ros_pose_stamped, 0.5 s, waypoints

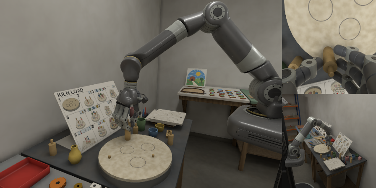R 524 382 121, 1 7 -100, 5 100 7, 25, tips 0 -24 175, 30 17 177, 0 25 179, -30 17 177. Base. Camera 16 852 441, 65 -72 -24, -74 -68 2
pose: {position: {x: 0.5235, y: 0.3817, z: 0.1205}, orientation: {x: 0.023, y: 0.999, z: 0.033, w: 0.007}}
gripper: {position: 0.0252}
thumb: {thumb_x: 0.0000, thumb_y: -0.0239, thumb_z: 0.1753}
index: {index_x: 0.0303, index_y: 0.0175, index_z: 0.1767}
middle: {middle_x: 0.0000, middle_y: 0.0246, middle_z: 0.1789}
ring: {ring_x: -0.0303, ring_y: 0.0175, ring_z: 0.1767}
base: {forward: 0.0000, left: 0.0000, turn_left: 0.000}

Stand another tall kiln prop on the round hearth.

pose: {position: {x: 0.5233, y: 0.3815, z: 0.1445}, orientation: {x: 0.026, y: 0.999, z: 0.033, w: 0.007}}
gripper: {position: 0.0689}
thumb: {thumb_x: 0.0000, thumb_y: -0.0485, thumb_z: 0.1754}
index: {index_x: 0.0303, index_y: 0.0441, index_z: 0.1778}
middle: {middle_x: 0.0000, middle_y: 0.0465, middle_z: 0.1778}
ring: {ring_x: -0.0303, ring_y: 0.0441, ring_z: 0.1778}
